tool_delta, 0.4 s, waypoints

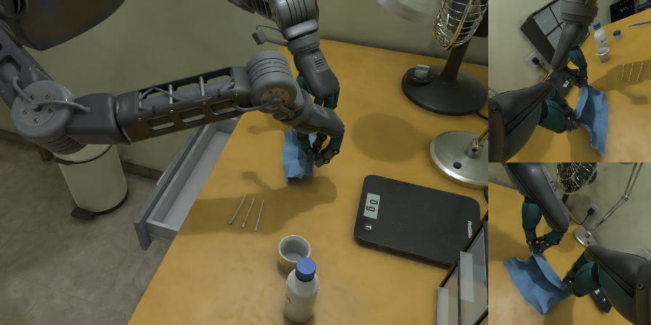R 133 578 601, -2 100 2, 96 1 27, 0, tips 15 39 125, 21 53 126, 3 52 125, -12 47 122. L 138 577 707, -2 100 -1, -57 0 82, 0, tips 16 -41 125, 22 -53 127, 4 -51 125, -12 -47 121. Base. Camera 1561, 0 71 70, 100 0 0

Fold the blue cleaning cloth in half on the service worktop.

R489515513499499502500t501515495i499491497m500497498r500501500 L485486514501499495500t501487495i498513496m500503498r500500500
